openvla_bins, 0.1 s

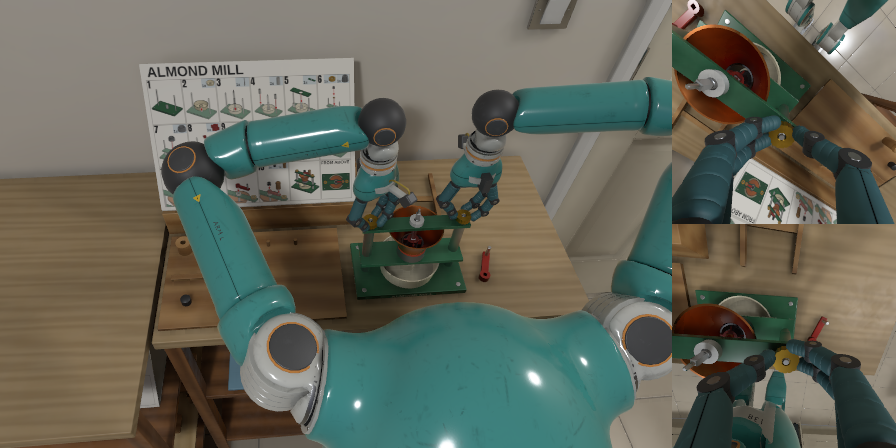R 242 -23 953, -2 63 78, 98 -15 15, 15, tips 0 -17 144, 12 11 146, -12 20 146. L 67 -6 933, -1 63 78, -75 51 -42, 16, tips 0 17 144, 12 -11 145, -12 -20 146. Base. Camera 890, 2 -64 -77

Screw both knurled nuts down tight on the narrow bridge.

128 128 128 128 128 128 1 128 125 130 128 129 129 128 131 130 128 128 128 128 128 128 2 128 128 128 128 128 128 128 128 128 128 128 128
